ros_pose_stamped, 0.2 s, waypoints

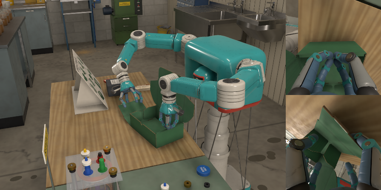R 475 -125 73, -10 64 -77, -99 -17 -2, 86, tips 0 -50 124, 51 0 123, 0 50 123, -50 0 123. L 416 195 93, 1 1 -100, 58 81 1, 5, tips 0 9 123, 10 0 123, 0 -9 123, -9 0 123. Base. Camera 911 1197 777, -32 -85 -43, -93 37 -3
right_pose: {position: {x: 0.4746, y: -0.1255, z: 0.0731}, orientation: {x: -0.720, y: 0.603, z: 0.257, w: 0.226}}
right_gripper: {position: 0.0859}
right_thumb: {thumb_x: 0.0000, thumb_y: -0.0498, thumb_z: 0.1235}
right_index: {index_x: 0.0509, index_y: 0.0000, index_z: 0.1231}
right_middle: {middle_x: 0.0000, middle_y: 0.0495, middle_z: 0.1230}
right_ring: {ring_x: -0.0496, ring_y: 0.0000, ring_z: 0.1234}
left_pose: {position: {x: 0.4158, y: 0.1953, z: 0.0926}, orientation: {x: 0.306, y: 0.952, z: 0.005, w: 0.005}}
left_gripper: {position: 0.0047}
left_thumb: {thumb_x: 0.0000, thumb_y: 0.0095, thumb_z: 0.1232}
left_index: {index_x: 0.0096, index_y: 0.0000, index_z: 0.1233}
left_middle: {middle_x: 0.0000, middle_y: -0.0086, middle_z: 0.1226}
left_ring: {ring_x: -0.0092, ring_y: 0.0000, ring_z: 0.1226}
base: {forward: 0.0000, left: 0.0000, turn_left: 0.000}

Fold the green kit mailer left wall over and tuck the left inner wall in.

right_pose: {position: {x: 0.4741, y: -0.1199, z: 0.0878}, orientation: {x: -0.722, y: 0.605, z: 0.253, w: 0.221}}
right_gripper: {position: 0.0862}
right_thumb: {thumb_x: 0.0000, thumb_y: -0.0500, thumb_z: 0.1235}
right_index: {index_x: 0.0497, index_y: 0.0000, index_z: 0.1233}
right_middle: {middle_x: 0.0000, middle_y: 0.0498, middle_z: 0.1230}
right_ring: {ring_x: -0.0499, ring_y: 0.0000, ring_z: 0.1234}
left_pose: {position: {x: 0.4141, y: 0.1933, z: 0.0820}, orientation: {x: 0.306, y: 0.952, z: 0.004, w: 0.004}}
left_gripper: {position: 0.0052}
left_thumb: {thumb_x: 0.0000, thumb_y: 0.0097, thumb_z: 0.1227}
left_index: {index_x: 0.0270, index_y: 0.0000, index_z: 0.1301}
left_middle: {middle_x: 0.0000, middle_y: -0.0092, middle_z: 0.1225}
left_ring: {ring_x: -0.0094, ring_y: 0.0000, ring_z: 0.1231}
base: {forward: 0.0001, left: 0.0000, turn_left: 0.000}
